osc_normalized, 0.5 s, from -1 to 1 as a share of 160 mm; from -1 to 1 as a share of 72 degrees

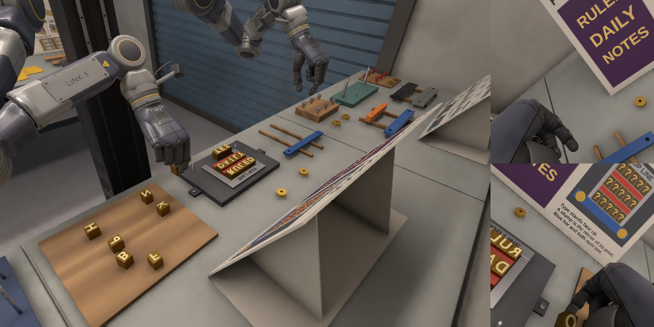R 339 -66 929, 0 0 -100, 100 -2 0, 8, tips 15 31 124, 16 62 125, 7 45 63, -10 42 56, -22 41 51. L 410 325 1023, 0 0 -100, -100 1 0, 10, tips 15 -29 124, 15 -64 125, 6 -43 74, -10 -40 66, -21 -39 60. Base. Camera 771 -351 1305, -51 62 -59, 75 66 5

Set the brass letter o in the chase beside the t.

[-0.103, 0.653, -0.032, 0.000, -0.004, 0.011, 1.00, 0.000, 0.000, 0.000, 0.000, 0.000, 0.000, 0.000, 0.000, 0.000, 0.000, 0.000, 0.000, 0.000, 0.000, 0.000, -0.001, 0.005, -0.001, 0.000, 0.000, 0.000, 0.80, 0.000, 0.000, 0.000, 0.000, 0.000, 0.000, 0.000, 0.000, 0.000, 0.000, 0.000, 0.000, 0.000, 0.000, 0.000, 0.000, 0.000, 0.000]
